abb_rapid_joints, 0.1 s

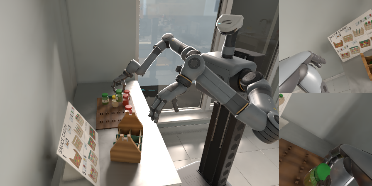R joints 61 107 -90 118 47 -43 84, 531 -481 192, 1 0 -100, 87 -49 1, 40, tips 16 17 124, 26 75 125, 6 74 124, -13 41 58. L joints 52 60 -26 123 58 -99 55, 568 187 398, 0 0 -100, -100 0 0, 96, tips 17 13 122, 29 -106 123, 6 -107 125, -18 -107 121. Torso joints 707. Camera 947 725 811, -39 -80 -45, -90 43 2
T_ROB_R: MoveAbsJ [61.5,106.7,-89.7,118.3,47.1,-42.7,83.6], vmax, fine, tool0;
T_ROB_R: g_MoveTo 40.2;
T_ROB_R: Set_thumb [16.1,17.4,123.5];
T_ROB_R: Set_index [26.0,74.5,124.9];
T_ROB_R: Set_middle [5.6,73.8,124.5];
T_ROB_R: Set_ring [-13.4,41.2,57.9];
T_ROB_L: MoveAbsJ [51.9,60.3,-26.1,122.8,57.8,-99.0,55.4], vmax, fine, tool0;
T_ROB_L: g_MoveTo 96.0;
T_ROB_L: Set_thumb [16.9,12.6,122.0];
T_ROB_L: Set_index [29.1,-106.0,123.5];
T_ROB_L: Set_middle [5.6,-106.9,124.6];
T_ROB_L: Set_ring [-18.0,-107.0,121.0];
Set_torso [706.7];

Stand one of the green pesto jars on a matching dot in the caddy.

T_ROB_R: MoveAbsJ [64.8,102.5,-86.4,118.3,51.0,-50.0,82.6], vmax, fine, tool0;
T_ROB_R: g_MoveTo 25.5;
T_ROB_R: Set_thumb [18.5,41.7,118.4];
T_ROB_R: Set_index [25.1,61.4,122.5];
T_ROB_R: Set_middle [5.6,62.7,121.5];
T_ROB_R: Set_ring [-13.2,41.3,57.7];
T_ROB_L: MoveAbsJ [51.8,60.3,-26.1,122.7,57.8,-98.9,55.3], vmax, fine, tool0;
